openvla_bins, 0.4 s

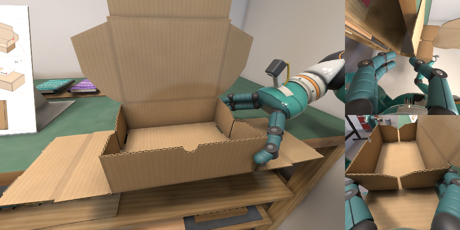R 114 24 283, -88 46 12, -14 -49 86, 126, tips 0 -93 133, 12 79 141, -12 79 143. L -230 154 142, 68 1 74, 27 -93 -24, 28, tips 0 23 145, 12 -22 146, -12 -22 147. Base. Head -9 30. Camera 1049, 0 -87 -50

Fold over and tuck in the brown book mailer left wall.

128 128 128 128 128 128 255 128 123 126 128 134 127 128 135 126 118 118 163 137 128 118 56 128 128 128 128 128 128 128 128 128 128 128 128 128 128
